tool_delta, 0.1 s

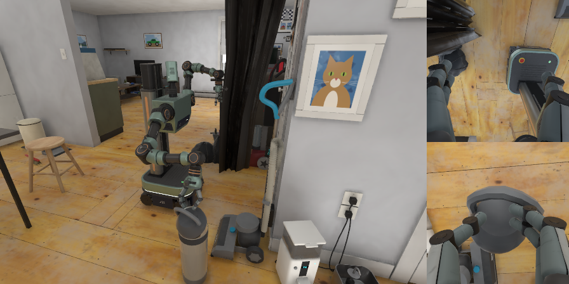R -111 675 810, -14 88 -45, -95 0 30, 33, tips 0 -26 145, 12 24 146, -12 25 147. L 45 372 1803, 0 100 0, -28 0 -96, 126, tips 0 75 145, 12 -74 147, -12 -74 147. Camera 1195, 0 38 92, 100 -1 0

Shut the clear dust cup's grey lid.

R500498488500500500501t500499500i500500500m500500500 L500500500500500500500
